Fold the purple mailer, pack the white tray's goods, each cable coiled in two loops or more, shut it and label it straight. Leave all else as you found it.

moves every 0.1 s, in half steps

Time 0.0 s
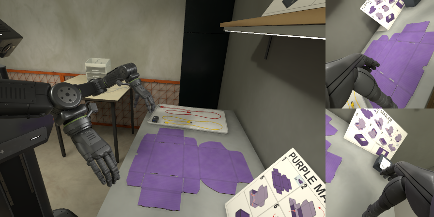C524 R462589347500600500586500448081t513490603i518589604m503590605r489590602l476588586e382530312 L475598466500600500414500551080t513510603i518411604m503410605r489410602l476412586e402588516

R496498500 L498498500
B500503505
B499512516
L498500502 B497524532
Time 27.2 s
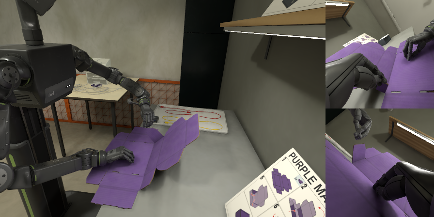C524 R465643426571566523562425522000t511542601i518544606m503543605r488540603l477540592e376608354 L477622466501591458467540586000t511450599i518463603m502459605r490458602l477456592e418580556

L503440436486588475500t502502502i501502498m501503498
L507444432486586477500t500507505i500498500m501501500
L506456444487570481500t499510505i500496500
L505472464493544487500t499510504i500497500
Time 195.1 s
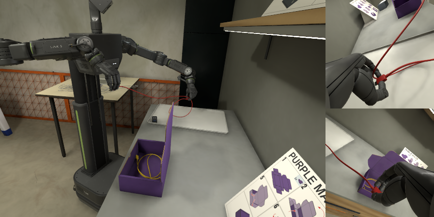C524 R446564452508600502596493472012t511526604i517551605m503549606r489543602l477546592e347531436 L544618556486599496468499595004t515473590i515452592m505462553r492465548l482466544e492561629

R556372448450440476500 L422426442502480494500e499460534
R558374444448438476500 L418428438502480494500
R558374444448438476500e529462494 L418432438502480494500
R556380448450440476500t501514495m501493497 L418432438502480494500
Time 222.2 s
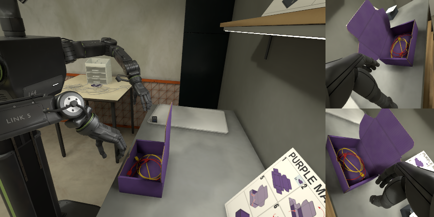C524 R462594371500600500592500539024t512521605i518558605m503557606r489558602l477560591e393545303 L471596470500600500434500575080t513509604i518413605m503411605r490411602l477413586e414533547

R561564621507420509500t500506500i500495500m500494500r500494500l500495500 L513530561500474500500t500485501i500514501m500512500r500512500l500508504
R570570634509410509500t500505500i500494500m500494500r500494500l500496500 L517534569500472500500t500495500i500505500m500512500r500511500l500507503
R572572640510408507500t500505500r500495500l500497500 L516536573500472500500t500496500i500505500m500505500r500505500l501508503
R570572638512410507500t500503499i500497499m500498499 L515534571500472500500m500505500r500505500l500503501
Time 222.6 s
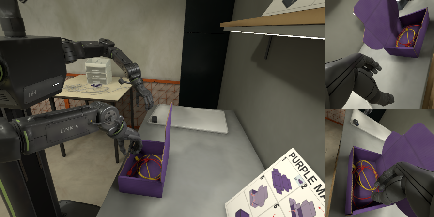C524 R472606390493600502565503576009t513528605i518549606m503550606r489550602l477552591e412550315 L474602480500600499424500565058t513496605i518425605m503425605r490424602l477423591e409535549

R559580621512422505500t500508497i500495498m500497498 L515534571500472498500t500494500i500502500m500501500l500504501
R545588598510440503500t500501500i500499500m500499500 L515534571502470498500t500490500i500503500m500502500l500502500
R527602566506462500500t500500501i500501501 L515534571502470498500t500499500i500501500
R513612539504480500500 L515534569502470500500t499503500m500502500
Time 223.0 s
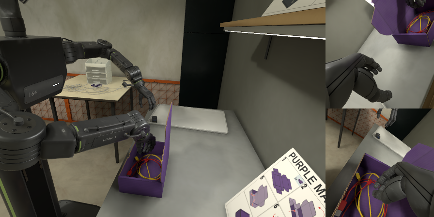C524 R480619407489599503534501594004t513531604i518547605m503548605r489549602l477551591e425560335 L477607491500600500414500552047t513488605i518429605m503427605r490427602l477427592e404537551

R502614520 L515532569500472500500
R499608510e498554550 L515534569500472500500
R498590506 L517534571500470500500t500501500
R496568504 L517534571502470500500
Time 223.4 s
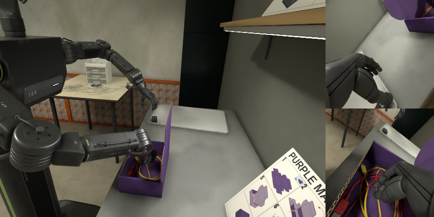C524 R481637410488599504530500595005t513531605i518548606m503548606r489549602l477551591e425570343 L480613503500600499407500537051t512493605i518429605m503428605r490427602l477427591e402537551

R482542505 L517534571502470500500
R470522504 L517532571502472498500
R458508505 L515532571502472498500
R456496505 L515530567500472498500
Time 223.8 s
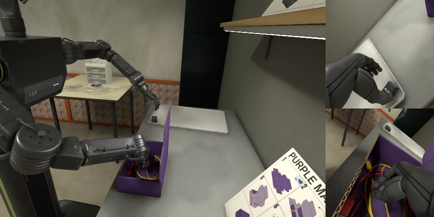C524 R478642411489599504530500595005t513531605i518548605m503548605r489548602l477551591e424572343 L483619514500600500402500522051t512493605i518429605m503428605r490427602l477427591e402538551

R466466503 L510522549500480500500
R482432501
R496402498e511446467
R501390492t500498500i500502500m500502500r500502500l500502500
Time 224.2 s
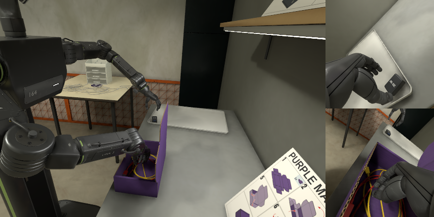C524 R475634411489599504530500595005t513531605i518548606m503548605r489549602l477551591e423568338 L484622521500600499401500514051t512493605i518429605m503428605r490427602l477427591e403538551

R496388478502508496500t500492500i500508500m500508500r500508500l500507500
R489394457505520492500t500490500i500510500m500510500r500510500l500509500
R478404422507538486500l500508500
R468412393511554481500l500504500
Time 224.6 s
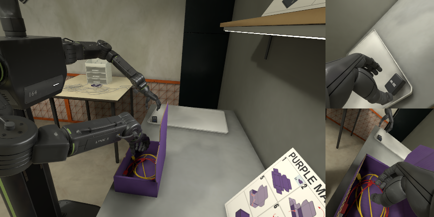C524 R474617406493600506539497592023t513522605i518557606m503557605r489558602l477559591e420559327 L484622521500600499401500513051t512493605i518429605m503428605r490427602l477427591e403538551

R460416373514564477500t500498500
R454418364516570473500
R452418364516572473500
R452420364516572473500
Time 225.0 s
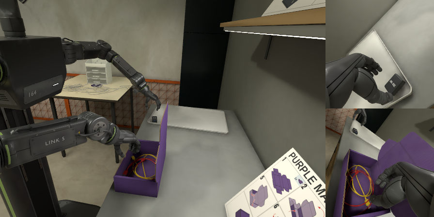C524 R468604385510599513568484571026t513520605i518558606m503558606r489559602l477561591e399553308 L484622521500600500401500513051t512493605i518429605m503428605r490427602l477427591e403538551

R454422364516572471500
R458426370514568473500
R467446405511548481500
R480468444507528488500
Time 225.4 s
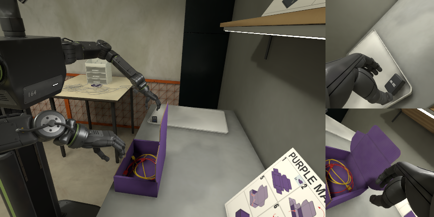C524 R462592366529595514586468541026t513520605i518558606m503558606r489559602l477561591e376547298 L484622521500600500401500513051t512493605i518429605m503428605r490427602l477427591e403538551

hold
R499496492500504498500
hold
hold
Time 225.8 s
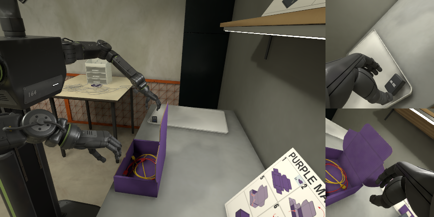C524 R462591363532594513587466536026t513520605i518558606m503558606r489559602l477561591e373546298 L485622521500600500401500513051t512493605i518429605m503428605r490427602l477427591e403538551

L504530494502482500500t500498500i500503500m500503500r500503500l500503500
L513560491502468500500t500497500i500502500m500501500r500504500
L515576487500466498500t501491500i500505500m500502500
L515576489500472498500t500499500i500501500
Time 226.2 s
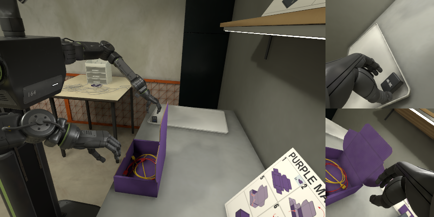C524 R462591363532594513587466536026t513520605i518558606m503558606r489559602l477561591e373546298 L486629520499600500400499501046t513489605i517432605m503430605r490431602l477430592e410540549

L507568492t500494500i500504500m500504500
L500558496t500498500m500503500r499503500l500504500
L498540498t500496500i500505500m500505500r499505500l500506500
Lt500496500i500505500m500505500r500505500l500506500
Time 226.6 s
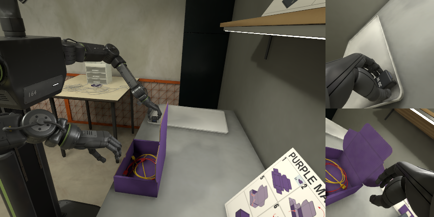C524 R462591363532594513587466536026t513520605i518558606m503558606r489559602l477561591e373546298 L487639519500600500400500494038t513485605i517435605m503434605r489434602l477433592e416543545

Lt500496500i500505500m500505500r500505500l500506500
Lt500496500i500505500m500505500r500505500l500506500
Lt500501500i500501500m500505500r500505500l500506500
Lt500496499i500502499m500501499r500502500
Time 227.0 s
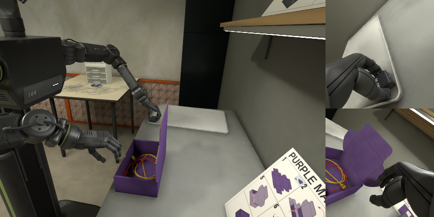C524 R462591363532594513587466536026t513520605i518558606m503558606r489559602l477561591e373546298 L487640519500600500400500494032t513484605i517440606m503439606r489439602l476440592e417544545

Lt500488497i500505499m500501499l500502500
Lt501480495i500508498m500502499r500502499l501500500
Lt500480495i500509498m500504499
Li500511498m500505499
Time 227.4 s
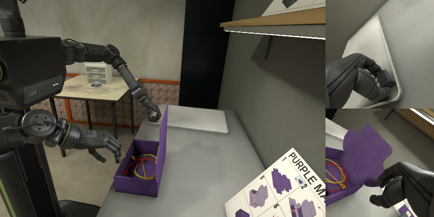C524 R462591363532594513587466536026t513520605i518558606m503558606r489559602l477561591e373546298 L487640519500600500400500494029t514481604i518440605m503439605r489440602l477441592e417544545

hold
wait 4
L498492500
L498456500
L498416498
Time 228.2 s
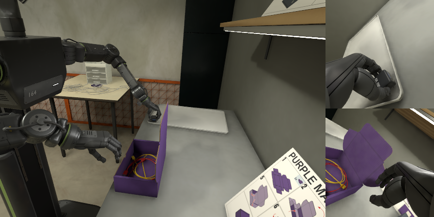C524 R462591363532594513587466536026t513520605i518558606m503558606r489559602l477561591e373546298 L487637519500600500400500494029t514482604i518440605m503440605r489440602l477441592e416543545

L497388492
R498504500500496498500t500504500i500496500m500497500r500497500l500497500 L494382475
R509528509506476494500t500506500i500494500m500494500r500494500l500495500 L490400441500502500500
R521552520513456491500t500506500i500494500l500495500 L487426409500504500500
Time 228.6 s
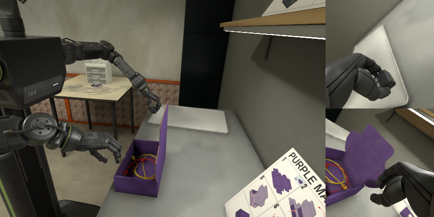C524 R462593364532593516584464541017t513524605i518554606m503554606r489555602l477557591e373547298 L486620514500600500400500494029t514482604i518440605m503440605r489440602l477441592e408539549

R527554520515454487500t500505500i500494500m500494500r500494500l500495500e540496505 L489454405500504500500t499482495r501502500l499500500
R522542522515460487500t500505500i500494500m500494500r500494500l500495500e550480506 L490474419500504500500
R517530515513470489500t500505500i500494500m500494500r500494500l500495500e560450507 L491484435
R517524509509478491500t500505500i500493500m500494500r500494500l500495500e575426512 L490490445498504500500
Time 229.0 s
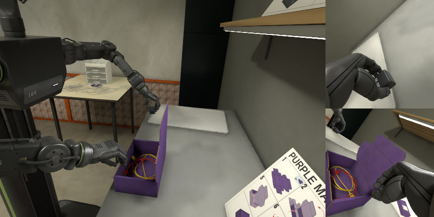C524 R466600368532589532570455556005t513530605i518547606m503547606r489548603l477551591e380545299 L485615501500600501400500496029t513482604i518440605m503440605r490439602l476441592e412538548

R518522501505482490500t500505500i500494500m500494500r500494500l500495500 L492492449
R514524497505482492500t500505499r500495500l500495500 L492492449
R516534501507474492500t500503499i500496499m500498499l500495500 L493490433500502500500r500503499l501501500e544498479
R525552510511456489500t501508497i500494498m500498498e609480550 L490486399500504500500e567498463
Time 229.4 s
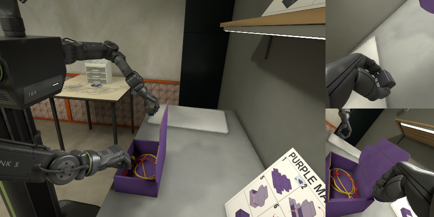C524 R470605369533586539561449561000t513534604i518543606m503542605r489542603l476545592e393534302 L484614492500600500400500497029t513482604i518440605m503440605r490440602l477441592e416538546

R535568521515440485500t501514495i499491497m500497498e621524567 L486482363500506500500e590496447
R540582529519428483500t501509497i499494498m500498499e620572581 L482480340500508500500
R536586533519430485500t501503499i499497499m501500500e606604588 L481480330500508500500
R524584528515444489500e574612580 L481478328
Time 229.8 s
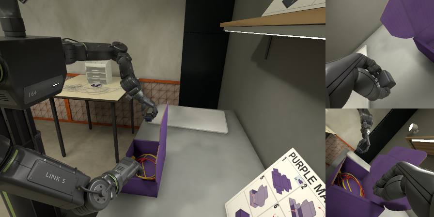C524 R477617374523579557531439573000t512535604i518542606m504542605r489542603l477544592e412541313 L482612467500600500400500501029t513482604i518440605m503440605r490440602l477441592e431538536

R513574519509464493500m500499500e545602564 L483480328
R503558512504482496500i500497499 L489488327500498500500e612500350
R500542506502492498500 L499498325498490500500e608480322
R498524502 L513512326498480500500e596462293
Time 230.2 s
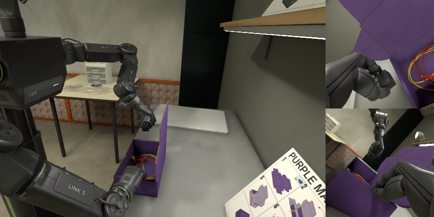C524 R478625376517576562520435574000t512535604i518542606m503543605r489542603l477544592e417554321 L481610440499600500400499499029t513482604i518440605m503440605r490440602l477441592e449538514

R498516500t501505499 L523522331500474500500e573456279
Rt502511496i499492497m501496499 L532526336500470498500e545476283
Rt502517493i498489496m501494498 L531536354500472498500
L524552392498478498500
